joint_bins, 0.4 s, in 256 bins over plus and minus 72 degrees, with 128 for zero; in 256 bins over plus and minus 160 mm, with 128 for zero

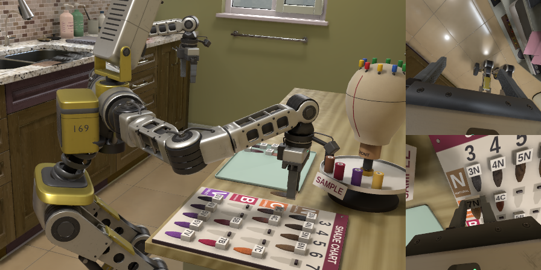R joints 96 81 -76 81 -92 109 41, 385 -537 75, 1 1 -100, -67 -74 -1, 29. L joints 148 57 -128 93 119 -102 29, 405 343 180, 0 0 -100, 0 -100 0, 110. Torso joints 222. Base. Camera -238 -1503 568, 35 89 -31, 94 -35 5

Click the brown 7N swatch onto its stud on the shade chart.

129 133 132 97 115 129 89 0 128 128 128 128 128 128 128 255 128 128 128 128
